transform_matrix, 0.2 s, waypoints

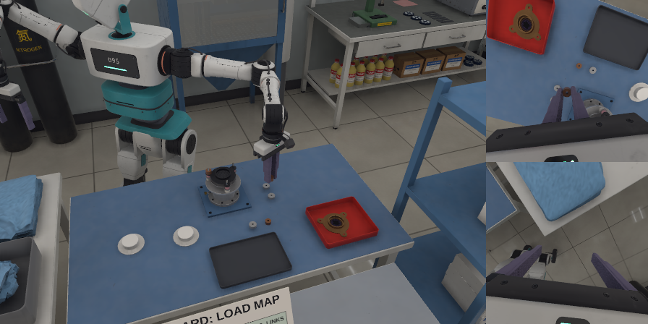R 395 -321 226, 0 0 -100, 0 -100 0, 128. L 277 674 158, 0 1 -100, 90 -43 0, 20. Base. Camera 1271 948 1068, -72 -27 -63, -35 94 0
right matrix: 1.000 0.000 0.000 0.395 0.000 -1.000 0.000 -0.321 0.000 0.000 -1.000 0.226; gripper: 0.128
left matrix: 0.432 0.902 0.003 0.277 0.902 -0.432 0.008 0.674 0.009 -0.001 -1.000 0.158; gripper: 0.020
base: 0.000 0.000 0.000

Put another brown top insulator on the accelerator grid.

right matrix: 1.000 0.000 0.000 0.395 0.000 -1.000 0.001 -0.321 0.000 -0.001 -1.000 0.226
left matrix: 0.463 0.886 -0.002 0.290 0.886 -0.463 -0.003 0.635 -0.004 -0.001 -1.000 0.181; gripper: 0.000
